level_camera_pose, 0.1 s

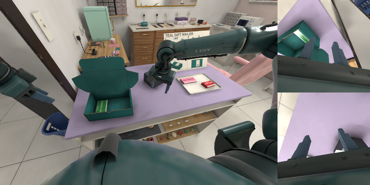R 111 343 366, 6 99 12, -87 -1 48, 70. L -359 270 239, 11 95 28, -82 -8 57, 44. Base. Head -14 46. Camera 458, 0 72 70, 100 0 0
R528586341506599512413499548070 L410567310511595528418492557044 B500500500 E500500

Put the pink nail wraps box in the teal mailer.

R541588351509599511422500562070 L410567310510595528418492557044
